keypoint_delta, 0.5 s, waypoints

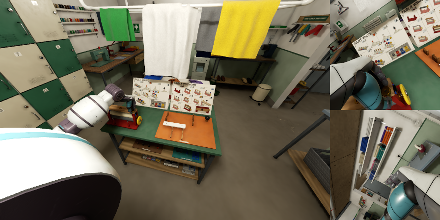R 648 339 -164, 25 -15 96, 97 -3 -25, 119, tips 21 -14 152, 30 130 154, 6 130 155. L -266 554 694, 1 100 0, -13 0 -99, 32, tips 22 -32 153, 30 -84 155, 6 -84 155. Base. Head 37 39. Camera 750, 0 63 78, 100 0 0

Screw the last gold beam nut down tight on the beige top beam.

R501500500498501499498501501t500500500 L503503498521501514473500493t500496500i500505500m500505500 B500500500 E499500
